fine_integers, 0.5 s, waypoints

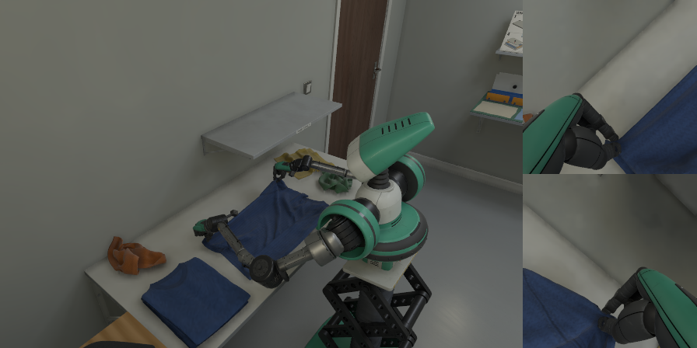R 685 -247 92, 36 4 -93, 92 12 37, 0, tips 15 36 125, 17 51 125, 6 45 62, -10 43 56, -22 42 51. L 669 278 49, 13 -2 -99, -98 14 -13, 0, tips 14 -37 125, 17 -51 125, 6 -45 63, -10 -43 56, -22 -42 51. Base. Camera -347 1074 1170, 55 -64 -53, -77 -64 -2
68479,-24679,9211,18886,21476,3982,0,1533,3583,12502,1665,5101,12550,634,4509,6238,-1001,4325,5603,-2183,4162,5100,66902,27818,4868,-20035,23015,-1564,0,1447,-3669,12485,1683,-5073,12543,624,-4471,6272,-991,-4300,5575,-2186,-4164,5084,0,0,0

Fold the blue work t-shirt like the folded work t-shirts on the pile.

69907,-23720,8270,18870,21437,4096,0,1739,6166,11502,2158,2648,11359,634,4511,6228,-1013,4351,5588,-2137,4138,5150,66993,28241,4715,-20037,23013,-1561,0,1743,-6200,11515,2143,-2633,11382,625,-4446,6331,-1003,-4326,5563,-2154,-4162,5078,12,2,0
